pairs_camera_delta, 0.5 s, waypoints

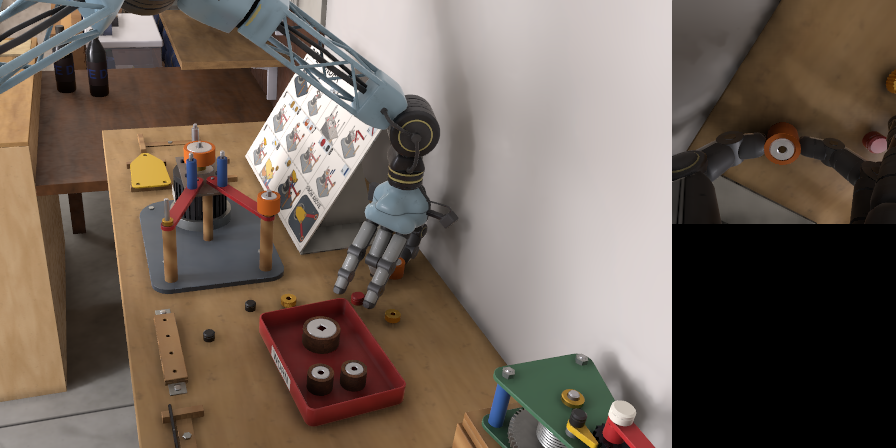R 102 81 1298, -7 86 50, -60 37 -72, 32, tips 0 -30 157, 30 120 161, 0 25 159, -30 120 161. Camera 1572, 7 -86 -51

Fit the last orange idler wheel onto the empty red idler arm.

position x=-6 y=-61 z=-38 rotation rx=+0.6 ry=-6.2 rz=-3.7 grip=-15 thumb thumb_x=+0 thumb_y=+12 thumb_z=-5 index index_x=+0 index_y=-15 index_z=+10 middle middle_x=+0 middle_y=-20 middle_z=-9 ring ring_x=+0 ring_y=-15 ring_z=+10
